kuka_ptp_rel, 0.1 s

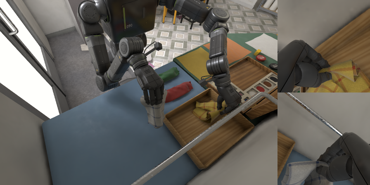R joints 37 11 -17 127 -3 -95 22, 529 -172 232, 45 -3 -89, 89 -7 45, 0, tips 15 37 125, 21 51 126, 4 49 126, -13 47 121, -27 49 109. L joints 81 24 -88 73 39 -58 64, 676 108 91, 17 0 -99, -99 0 -17, 0, tips 16 -38 126, 22 -53 126, 3 -50 127, -13 -47 122, -28 -49 109. Torso joints 266. Base. Camera 719 -367 663, -50 29 -82, 53 85 -2

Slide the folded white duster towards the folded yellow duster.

L: PTP_REL {A1 0.25, A2 0.75, A3 0.27, A4 1.82, A5 -1.28, A6 -0.79, A7 0.99}
